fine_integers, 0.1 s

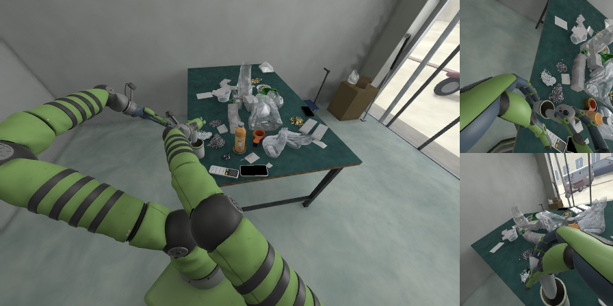R 447 585 245, 35 72 -60, 91 -42 4, 43, tips 16 13 147, 23 71 144, 6 72 144. L 364 654 276, 39 -76 -52, -40 -65 64, 77, tips 15 5 144, 23 -87 144, 6 -87 144. Camera 35 49 741, 55 38 -74, 57 -82 0
44694,58467,24478,-20646,-13527,-10596,4320,1557,1324,14697,2305,7117,14401,621,7170,14417,36426,65416,27641,21876,-2640,6978,7745,1524,541,14428,2278,-8700,14387,570,-8708,14409

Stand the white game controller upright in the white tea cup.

44828,58369,23915,-20424,-13782,-10820,2790,1657,3824,14797,2105,5117,13901,603,6089,14063,36442,65413,27645,21876,-2641,6979,7789,1544,557,14447,2285,-8729,14433,567,-8704,14414
